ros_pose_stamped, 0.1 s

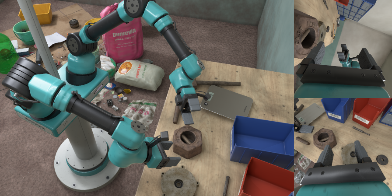R 781 -202 180, 60 61 -51, 75 -65 10, 61. L 772 -4 169, 63 -77 -13, 18 -3 98, 94. Camera 966 -640 1016, -35 56 -75, 86 50 -3
right_pose: {position: {x: 0.7813, y: -0.2018, z: 0.1802}, orientation: {x: -0.780, y: -0.382, z: -0.467, w: 0.165}}
right_gripper: {position: 0.0610}
left_pose: {position: {x: 0.7719, y: -0.0043, z: 0.1695}, orientation: {x: 0.692, y: 0.295, z: 0.184, w: 0.633}}
left_gripper: {position: 0.0940}

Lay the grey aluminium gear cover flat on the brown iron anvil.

right_pose: {position: {x: 0.7964, y: -0.1921, z: 0.1428}, orientation: {x: -0.813, y: -0.374, z: -0.414, w: 0.167}}
left_pose: {position: {x: 0.7719, y: -0.0044, z: 0.1697}, orientation: {x: 0.692, y: 0.295, z: 0.183, w: 0.633}}
